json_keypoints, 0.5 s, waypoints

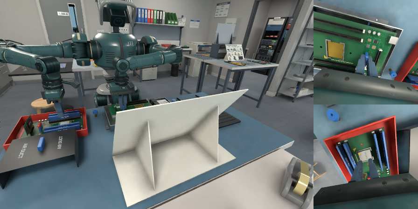R 381 -335 74, 0 0 -100, 100 -6 0, 17. L 398 -66 69, -1 0 -100, 0 -100 0, 7. Base. Camera 1068 -214 419, -80 40 -44, 43 90 5
{"right": {"points": [381.1, -335.2, 193.9, 361.9, -334.2, 74.0, 399.3, -336.4, 73.9]}, "left": {"points": [398.7, -65.5, 189.0, 398.1, -79.6, 69.1, 398.1, -52.1, 69.0]}, "base": [0.0, 0.0, 0.000]}

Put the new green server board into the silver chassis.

{"right": {"points": [381.2, -332.7, 180.3, 361.9, -332.3, 60.4, 399.3, -332.4, 60.2]}, "left": {"points": [398.5, -66.0, 184.7, 398.1, -75.4, 64.7, 398.2, -55.4, 64.8]}, "base": [-0.1, 0.2, 0.000]}
